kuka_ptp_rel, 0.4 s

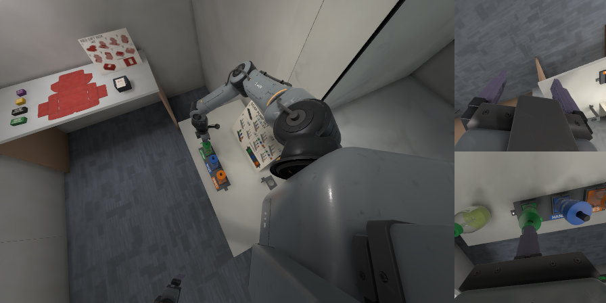R joints 47 61 -90 71 -48 -7 63, 394 -497 198, 1 0 -100, -57 82 0, 0. L joints -20 2 -3 122 3 -103 1, 316 233 314, 0 0 -100, 0 -100 0, 94. Torso joints 762. Base. Head -80 66. Camera 171 -59 1072, 7 -40 -91, -98 -18 0

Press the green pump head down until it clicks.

R: GRIP(0.9)
